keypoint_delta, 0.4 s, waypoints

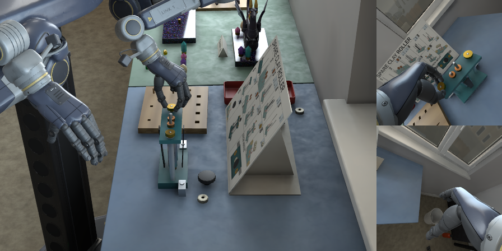R -239 714 991, 0 100 0, 90 0 -44, 96, tips 15 -12 123, 21 106 124, 4 106 125, -13 107 122, -28 104 102. L -71 918 1451, 0 100 0, -94 0 33, 20, tips 14 -28 124, 23 -63 125, 6 -64 124, -10 -41 64, -21 -40 58. Base. Camera 1100, -2 56 83, 100 3 0

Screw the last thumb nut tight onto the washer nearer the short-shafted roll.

R501499502 L502501501521499506478499497t501483495i499507498m500505499r500500495l501499496 B500500500
